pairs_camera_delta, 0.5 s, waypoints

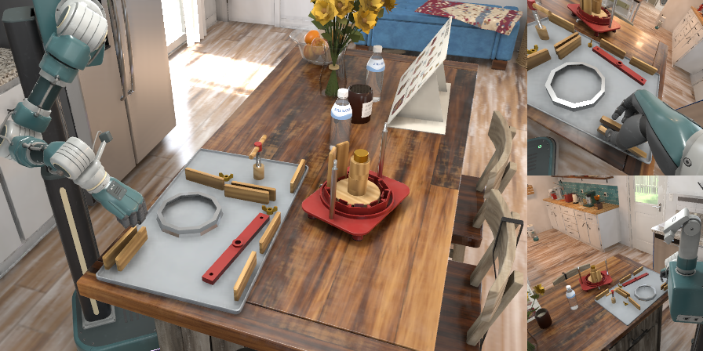R -320 103 1319, -5 63 78, 94 28 -16, 11, tips 15 28 125, 15 65 125, 6 44 74, -10 41 66, -21 39 60. Base. Camera 904, -2 -83 -56

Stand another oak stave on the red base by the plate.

position x=-8 y=+8 z=+2 rotation rx=-0.1 ry=-0.2 rz=+0.2 grip=-1 thumb thumb_x=+0 thumb_y=+0 thumb_z=+0 index index_x=+0 index_y=+0 index_z=+0 middle middle_x=+0 middle_y=+0 middle_z=+0 ring ring_x=+0 ring_y=+0 ring_z=+0 little little_x=+0 little_y=+0 little_z=+0 | base forward=+0 left=+0 turn_left=+0.0
